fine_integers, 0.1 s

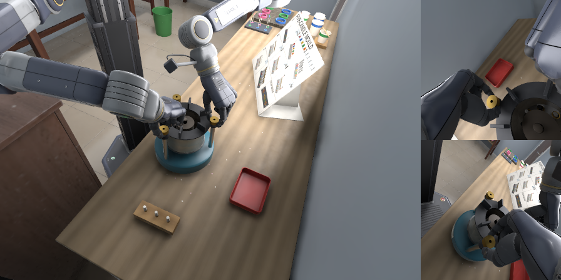R 459 -60 177, 0 0 -100, -51 86 0, 11, tips 15 29 124, 15 65 125, 7 45 63, -10 43 56, -22 42 51. L 489 86 171, 0 0 -100, -98 -19 0, 11, tips 16 -29 124, 16 -64 125, 7 -45 63, -10 -43 56, -22 -42 51. Base. Camera 847 -221 649, -48 41 -77, 55 83 10
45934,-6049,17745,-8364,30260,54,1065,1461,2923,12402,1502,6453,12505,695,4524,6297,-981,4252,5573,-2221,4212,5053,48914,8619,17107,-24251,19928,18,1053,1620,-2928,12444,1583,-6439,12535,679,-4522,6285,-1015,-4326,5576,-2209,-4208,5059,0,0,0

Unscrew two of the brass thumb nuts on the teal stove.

45968,-6093,17288,-8362,30255,52,0,1664,4927,11787,1845,4479,11841,694,4538,6308,-989,4268,5562,-2158,4128,5112,48909,8551,17028,-24242,19946,23,0,1814,-5108,11751,1901,-4249,11746,679,-4529,6285,-1027,-4349,5563,-2171,-4208,5050,-9,-16,-1
